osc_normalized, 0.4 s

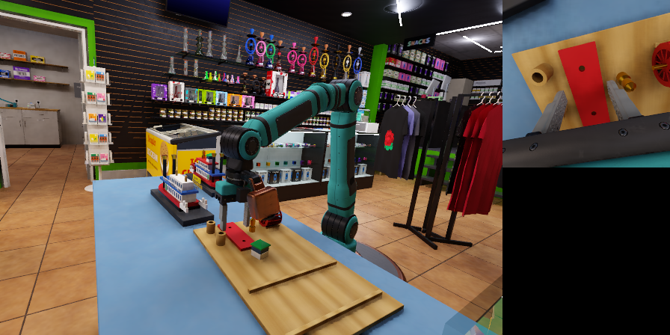R 721 87 43, 0 0 -100, -99 11 0, 61. Camera 1092 627 344, -59 -78 -21, -80 59 7

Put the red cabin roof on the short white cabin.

[-0.001, -0.003, -0.076, 0.000, 0.000, 0.000, -0.11]
